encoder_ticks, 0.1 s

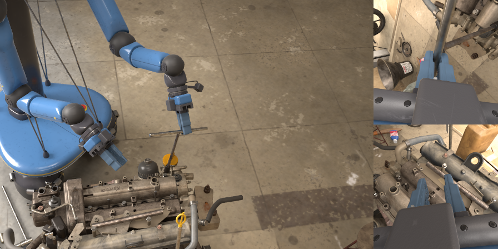R joints 4 4 115 0 -53 -20, 639 -251 710, 91 -5 -42, 9 -95 31, 28. L joints -17 43 76 12 -76 -101, 754 -37 765, 57 -39 -72, -64 34 -69, 10. Torso joints 382. Camera 1312 -1046 2103, -32 58 -75, 82 56 8
2091,2089,3351,2053,1447,1815,28,1856,2537,2910,2189,1180,897,10,382

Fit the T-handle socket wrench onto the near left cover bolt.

2154,2134,3310,2177,1371,1652,28,1886,2550,2859,2275,1193,801,0,382
